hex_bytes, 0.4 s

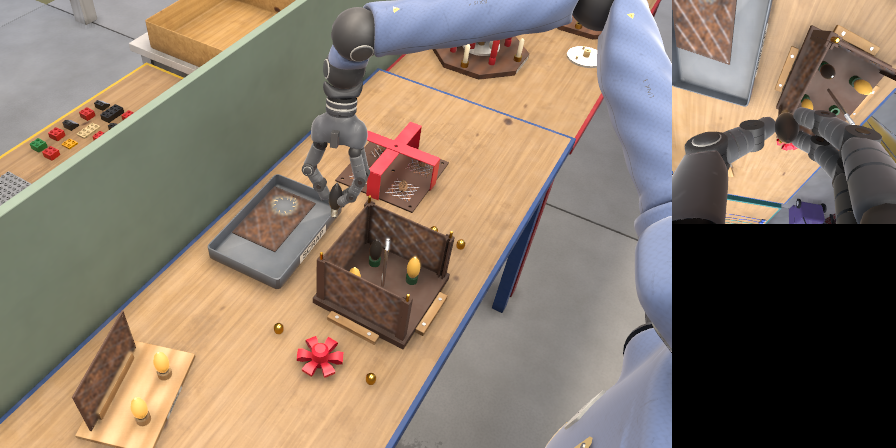R 18 922 982, -5 97 -26, 97 -1 -23, 18, tips 0 -21 176, 15 20 178, -15 20 178. Base. Camera 1161, 2 72 70, 100 -2 0

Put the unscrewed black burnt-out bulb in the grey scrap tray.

ABC4A79A585968193FFAA800800800800800800800800800800800800
